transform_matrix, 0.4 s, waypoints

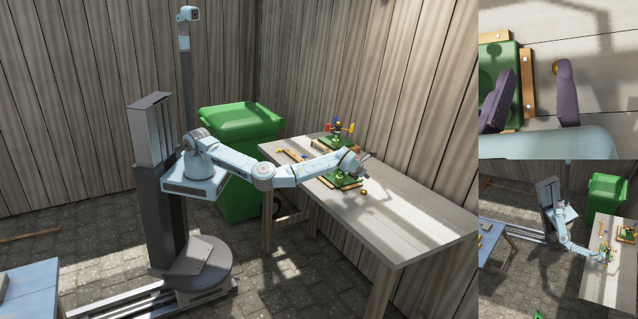R 836 51 106, 56 53 -63, 70 -71 2, 43. Base. Camera 656 -1247 832, -26 84 -48, 96 30 0
matrix: 0.437 0.701 0.564 0.836 0.456 -0.713 0.533 0.051 0.775 0.024 -0.631 0.106; gripper: 0.043
base: 0.000 0.000 0.000

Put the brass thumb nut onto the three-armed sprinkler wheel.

matrix: 0.372 0.825 0.426 0.861 0.540 -0.565 0.624 0.038 0.755 -0.003 -0.656 0.057
